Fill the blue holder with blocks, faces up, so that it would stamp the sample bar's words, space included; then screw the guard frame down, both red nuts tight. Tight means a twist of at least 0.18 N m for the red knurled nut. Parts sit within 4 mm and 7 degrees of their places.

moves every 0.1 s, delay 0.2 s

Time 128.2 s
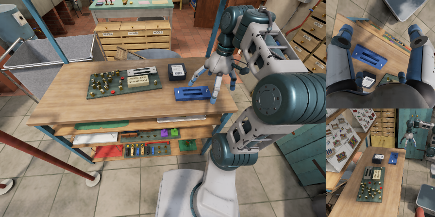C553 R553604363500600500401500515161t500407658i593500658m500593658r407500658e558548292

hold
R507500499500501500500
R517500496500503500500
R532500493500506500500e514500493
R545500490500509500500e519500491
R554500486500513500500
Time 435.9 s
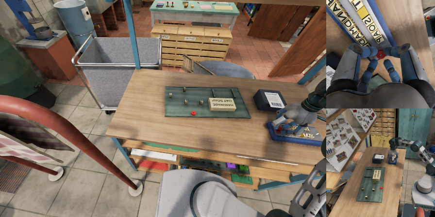C553 R647647335499600501402499481030t500476657i524500657m500525657r476500658e607572275

R499506500500479500500
R500503500500491500500
hold
hold
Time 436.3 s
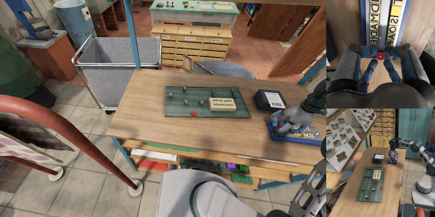C553 R647649334499600500426500432030t500476657i524500657m500525657r476500658e607572275

hold
Rt500504500i495500500m500496500r505500500
hold
Rt500504500i495500500m500496500r505500500
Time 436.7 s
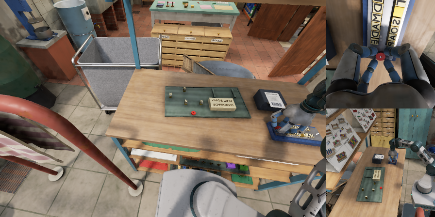C553 R647649335500600500428500431030t500476657i524500657m500524657r476500658e607573275

Rt500504500i495500500m500496500r506500500
Rt500505500i500500499m500496500r501500499
R500500500t500501500i498500499m500499500r502500499
Rt500503498i493500497m500496498r507500497
Rt500506496i488500495m500491495r512500494
R500500500t500508496i486500494m500488494r515500493
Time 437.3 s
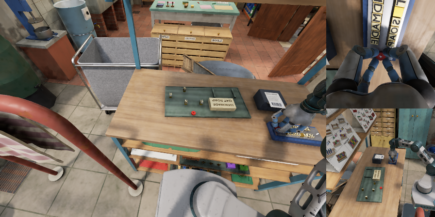C553 R647649335500600500428500431020t500481657i519500658m500520657r481500658e607572275

hold
R500500500500512500500
R500500500500534500500r513500494e501503500
R500500500500551500500
R500500500500556500500
R500500500500556500500e501500501
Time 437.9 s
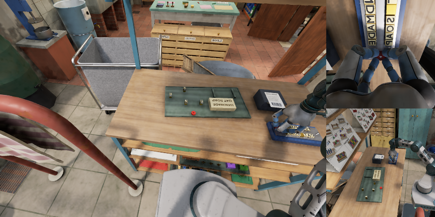C553 R647649334500600500414500449018t500482657i518500657m500519657r481500658e607573275

R500500500500556501500
R500500500500556501500
R500500500500556500500e500500500
R500500500499556500500
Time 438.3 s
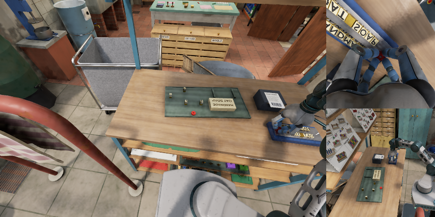C553 R647649335500600501404499529018t500482657i518500657m500519657r481500658e607573275

R500500500500557500500
R500500500500557501500t500505498i490500495m500492496r511500495e501499499
R500500500500556501500t500504498i492500496m500494497r509500496
R500500500500556501500
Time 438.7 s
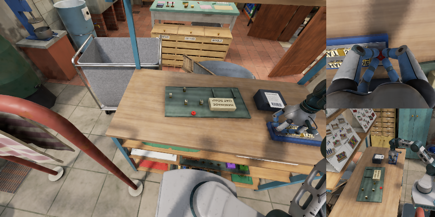C553 R647649334500600500457500590018t500482657i518500658m500518657r482500658e607572275

R500500500500556500500e500500500
R500500500499556500500
R500500500500556500500
R500500500500556501500e501502498
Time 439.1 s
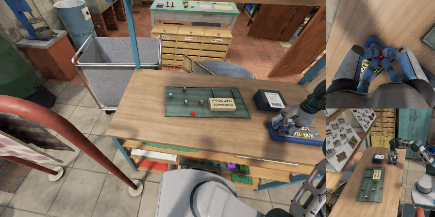C553 R647649334500600501538499592019t500481657i519500658m500519657r481500658e607572275

R500500500500556501500
R500500500500556500500
R500500500500556500500
R500500500500556500500e500499500
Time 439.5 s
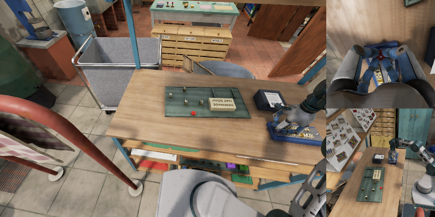C553 R647649335499600500594500534018t500482657i519500658m500519657r481500658e607572276

R500500500500556500500
R500499500500557500500e500501500
R500500500500557501500
R500500500500556501500
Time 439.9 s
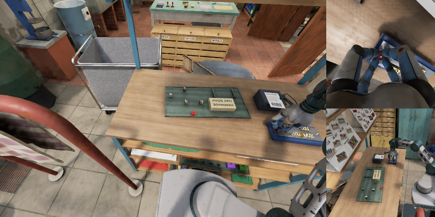C553 R647649335500600500588500453018t500481657i519500657m500519657r481500658e607571276

R500500500500556500500e500500500
R500499500500556500500
R500499500500556500500
R500500500499544500500
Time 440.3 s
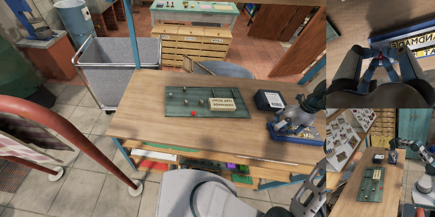C553 R647649334499600501524501403018t500482657i519500657m500519657r481500658e607571275

R500500500500522500500
hold
R500500500500500500500
hold
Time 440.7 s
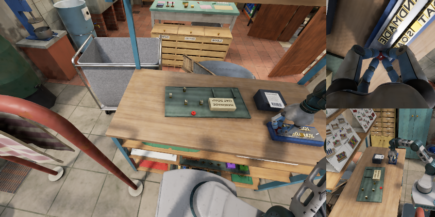C553 R647649334500600501465500406018t500482656i519500657m500518656r481500658e607570276

hold
hold
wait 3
R500501500500499500500t500501499i496500498m500497499r505500498
R500501500500497500500t500501500i500500501m500501500r501500500
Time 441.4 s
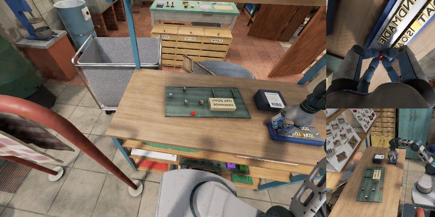C553 R647649335500600501465500406018t500482656i519500657m500518656r481500658e607570276

R500500500500488500500t500498500i502500500m500502500r498500500e500505499
R500500500500477500500t500496500i504500500m500504500r496500500
R500497500500462500500
R500494500500450500500m500502500
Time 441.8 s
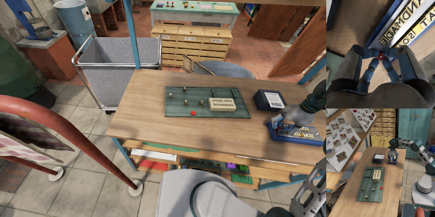C553 R647649335500600501477500403021t500480657i521500658m500520657r480500658e607571276

R500495500500445500500i502500499m500501500r497500499
R500498500501444500500t500499501m500501501e501503499
R500500500501443500500t500498501i501500500r499500500
R500500500500443499500m500501500
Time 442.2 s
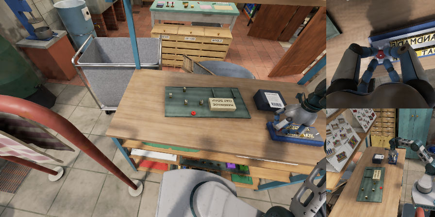C553 R647648335499600500547501412027t500477657i524500657m500523657r476500658e607570276

R500500500500443499500m500501500
R500500500500444500500e500501499
R501499500500444500500
R500500500500443500500
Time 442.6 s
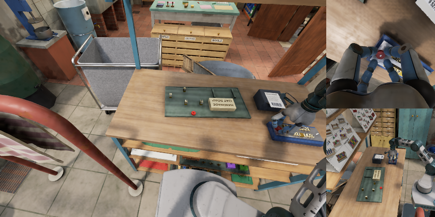C553 R647648334500600501597500477030t500476658i525500658m500524657r475500658e607570275

R499501501500443500500e500503500
R500500500500444500500
R500499499500444500500
R500500500500443499500e499502500
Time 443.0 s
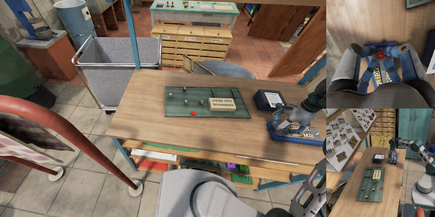C553 R647648335499600500582500557030t500476658i525500658m500524657r476500658e607571275

R500500501500443499500
R500500500500444500500
R500500501500444500500e500501500
R500501500500446500500
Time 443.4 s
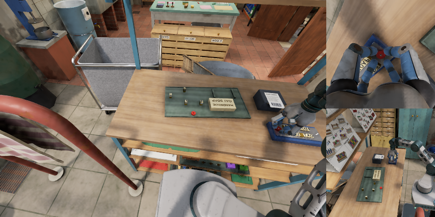C553 R647648335500600500512500599030t500476658i525500658m500524657r476500658e607572276

R499504499500457500500
R500507500500471500500
R500506500500485500500
hold
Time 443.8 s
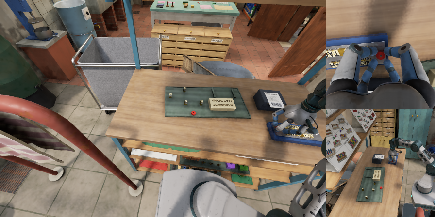C553 R647649335499600500445499584030t500476658i525500658m500524657r476500658e607572276

hold
Rt500505500i495500500m500495500r506500500
hold
Rt500505500i495500500m500495500r506500500
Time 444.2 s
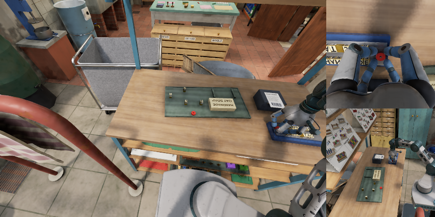C553 R647650335499600500438499579030t500476658i524500658m500524657r476500658e607572276

Rt500503500i494500500m500499500r501500500
Rt500508496i488500494m500488494r513500494
Rt500515491i477500486m500477487r524500486
R500500501500503500500t500516491i476500485m500475486r526500485
R500500501500521500500t500513493i478500487m500478488r523500486e499502498
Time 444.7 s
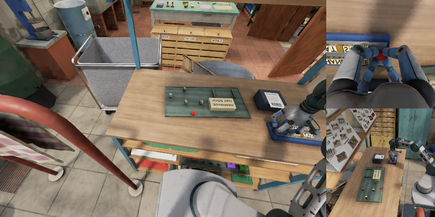C553 R647650334499600500438499579021t500481658i520500658m500520658r480500658e607572276

R500500500500540500500r523500487
R500500500500549500500t500514493i477500487m500478487r524500486
R500500500500551500500t500516491i474500484m500474484r527500483e501501501
R500500500500551500500t500518490i471500482m500472482r530500481
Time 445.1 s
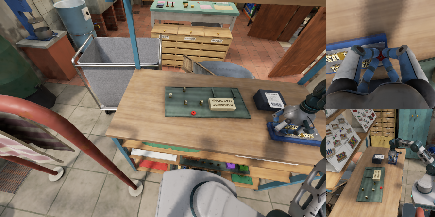C553 R647650335499600500465499593018t500482656i518500657m500519657r482500657e607573276

R500500500500551500500t500519489i470500480m500471481r531500479
R500500501500551500500r531500480e501501502
R500500501500551500500t500518490
R500503500500551501500t500511494i479500487m500482489r524500485
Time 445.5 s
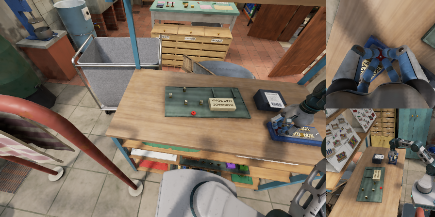C553 R647650335500600501538500592017t500483656i518500657m500518656r482500657e607572275

R500503500500548501500i480500487m500481488
R500503500500530501500t500513493i479500486m500480487r522500485
R500503500500511500500t500513492i478500485m500479486r523500484
hold
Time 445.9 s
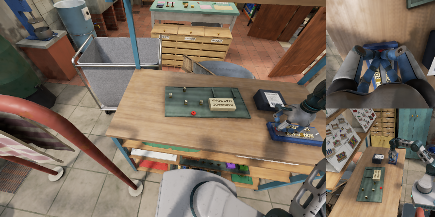C553 R647649335500600501591500542006t500487654i512500654m500512653r488500654e607571276

hold
R500503500500506501500e502505500
R500503500500514501500
R500503500499517500500
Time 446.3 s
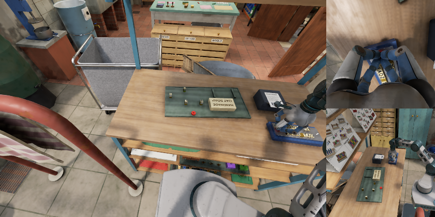C553 R647649335500600501595499532006t500487654i512500654m500512653r488500654e607571276

R500503500499518500500
R500503500500518501500
R500503500500518501500
R500503501500517500500
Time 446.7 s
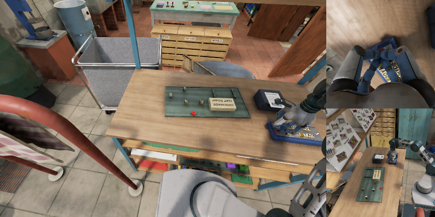C553 R647649335500600500600500510006t500487654i513500654m500512653r488500654e607571276

R500503501500517500500
R500503501500517501500
R500503501500518501500e501504499
R500503500500518500500
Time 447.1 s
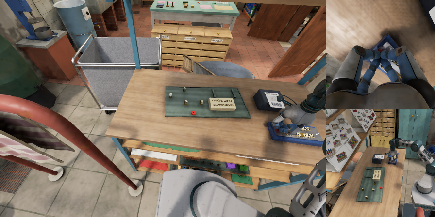C553 R647649335500600501599500483006t500487654i513500654m500512653r488500654e607571276

R500503500500518500500
R500503501500517501500
R500503501500517501500
R500503501500518500500
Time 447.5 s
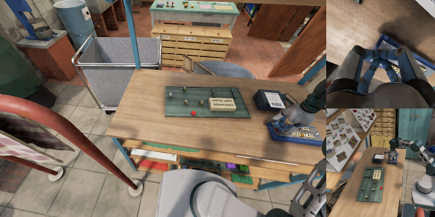C553 R647649335500600501591500458007t500487654i513500654m500512653r488500654e607571276

R500503501500518500500
R500503501500518501500
R500503501500518501500
R500503501500518500500e500503500
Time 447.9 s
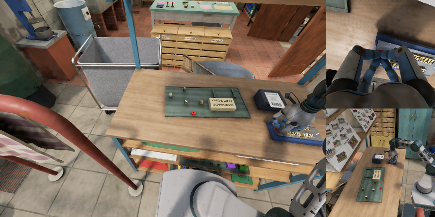C553 R647649335500600500576500435007t500487654i513500654m500512653r488500654e607571276

R500503501500518500500
R500503501500518500500
R500503501500517500500
R500503501500513500500
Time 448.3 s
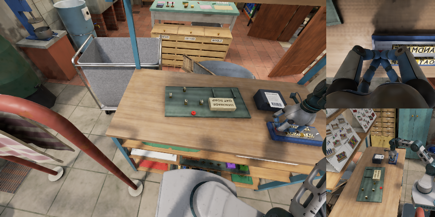C553 R647649335500600500557500418007t500487654i513500654m500512653r488500654e607571276

R500503501500509501500
R500503501500507501500
R500500500500498500500
hold
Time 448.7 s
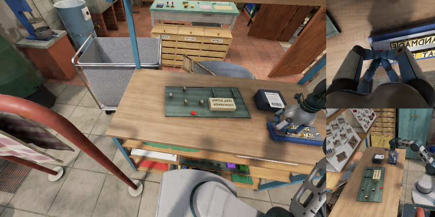C553 R647649335500600500540500408007t500487654i513500654m500512653r488500654e607571276

hold
hold
hold
R500500501500506500500
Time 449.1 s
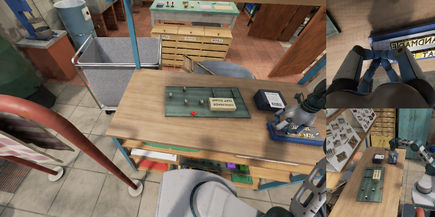C553 R647649334500600500541500409007t500487654i513500654m500512654r488500654e607570276

R500500501500513500500
R500500501500516500500
R500500500500516500500
R500500500500511500500
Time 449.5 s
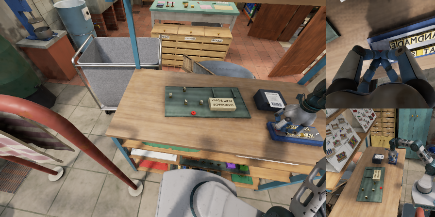C553 R647649334500600500530500405007t500487654i513500654m500512654r488500654e607570276

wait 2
Ri477500485
Rt500508496i485500491m500485491r516500490
Rt500497501i500500499m500500499r501500499
Rt500490504i511500503m500511504r489500503
Rt500488504i513500504m500513504r487500503
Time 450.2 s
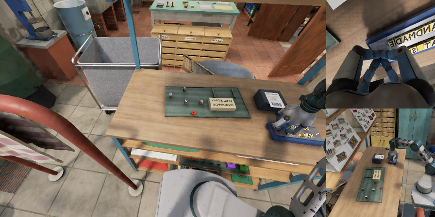C553 R647649334500600500519500402007t500487654i513500654m500512654r487500654e607570276

Rt500488503r488500503
Rt500496500i505500501m500505501r494500501
Ri501500500r499500500
Rt500502500
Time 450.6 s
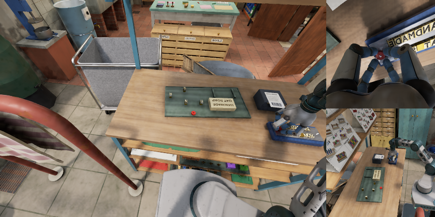C553 R647649334500600500518500402029t500475658i523500657m500523657r477500657e607570276

hold
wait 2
R499489501500498500500
R496479502500495499500
R483477505500487499500
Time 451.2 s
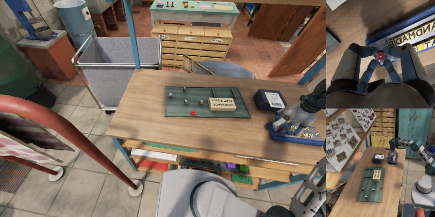C553 R647649334500600500518500402030t500476658i524500657m500525657r475500657e607570276

R469483508500477500500e485493497
R453490513500463500500e479495500
R444497516499452500500
R442500516499446500500
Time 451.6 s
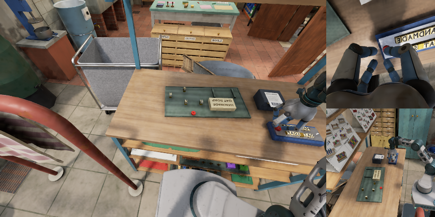C553 R640640337501600500537500407030t500476658i524500657m500525657r475500657e603567275

R446500515500444501500
R450500514500444501500
R451500514499444500500e483497506
R453500514499444500500e484500507
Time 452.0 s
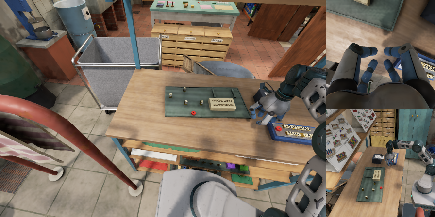C553 R616640343501600500591499459030t500476658i524500657m500525657r475500657e593563275

R454500513500445501500e486501508
R454500513500445501500
R454500513500444500500
R454500514500444500500
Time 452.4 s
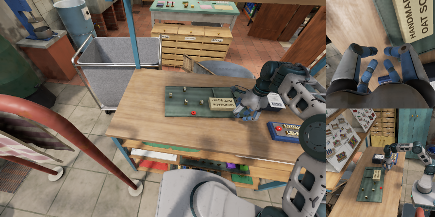C553 R596639349501600500592499539030t500476658i524500657m500525657r475500657e586562279

R453500513499444500500
R451501514499444500500e485503517
R448500515500445500500e482507518
R445500515500447501500
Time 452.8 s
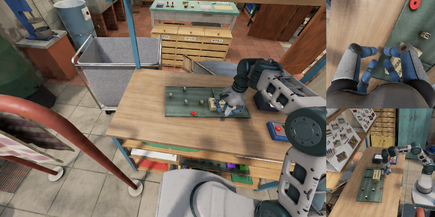C553 R576640355501600500532500595030t500476658i524500657m500525657r475500657e580561284

R445501515500450501500
R453507514500459500500
R463511511500471500500
R479515506500482500500
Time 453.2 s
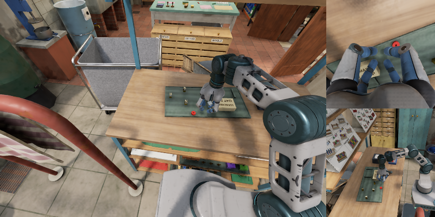C553 R553640361500600500455500589030t500476658i524500657m500525657r475500657e572564293

R493517502500490500500
R499511499
R500503499500499501500
hold
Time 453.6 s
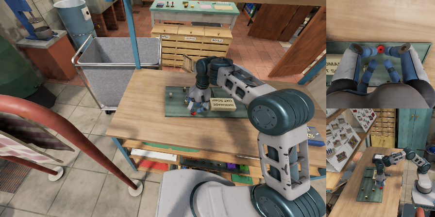C553 R543646364501600500430501571030t500476658i524500657m500525657r475500657e567566298

R501500501501500500500
hold
hold
R500504487t500498500i502500500m500502500r498500500
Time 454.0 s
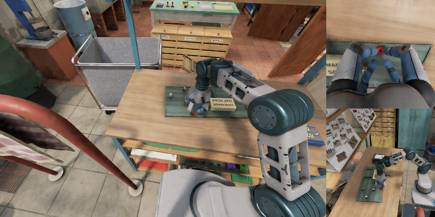C553 R542647364500600500429500570030t500476658i524500657m500525657r475500657e567566298

R500508475
R499508469
R499509472
R500513483
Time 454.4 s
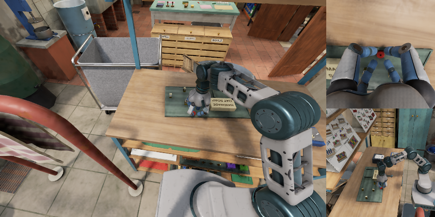C553 R542649359500600501429500570033t500474658i526500657m500526657r474500657e568565294

R500515494
R500512500
R500507500
R500503496
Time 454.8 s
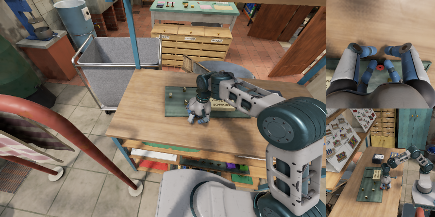C553 R542654351500600501429500570034t500474658i526500657m500526657r473500657e568563289

R500502493
R500500495
R500500499e501497502
R500501504e502496506
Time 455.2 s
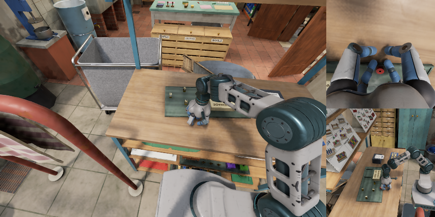C553 R542656350500600500429500570034t500474658i526500657m500526657r473500657e567563288

R500501507
R500501505
R500502502
R500502500
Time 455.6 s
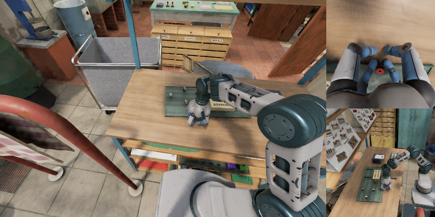C553 R542656351500600500429500570034t500474658i526500657m500526657r473500657e568562290

hold
hold
hold
hold
